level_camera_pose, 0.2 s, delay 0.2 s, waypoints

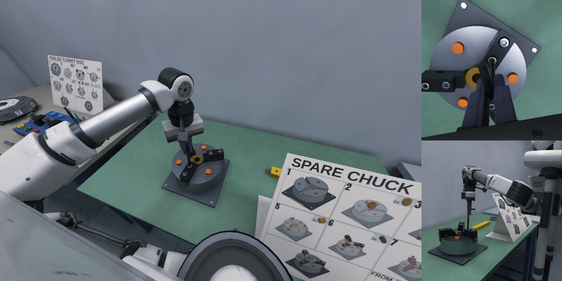R -81 359 327, 0 100 0, -92 0 -40, 8. Base. Camera 614, 0 70 72, 100 0 0
R480590332500600500408500460008 B500500500

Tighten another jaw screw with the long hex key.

R479590332499600500414499551000
